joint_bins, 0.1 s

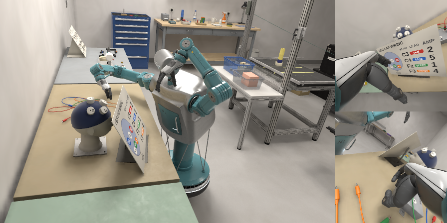R joints 90 83 -47 114 134 -76 -38, 471 -279 82, -12 25 -96, 30 93 21, 17, tips 17 25 106, 17 69 108, 6 43 74. L joints 167 45 -69 108 111 -115 70, 428 194 327, 0 0 -100, -100 0 0, 96, tips 15 12 123, 21 -106 124, 4 -106 125. Torso joints 34. Base. Camera 1272 1071 793, -63 -64 -45, -74 67 8

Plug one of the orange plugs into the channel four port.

128 129 128 128 128 128 128 45 128 128 128 128 128 128 128 128 128 128 128 128 128 128 128 128 255 128 128 128 128 128 128 128 128 128 128 134 139 119
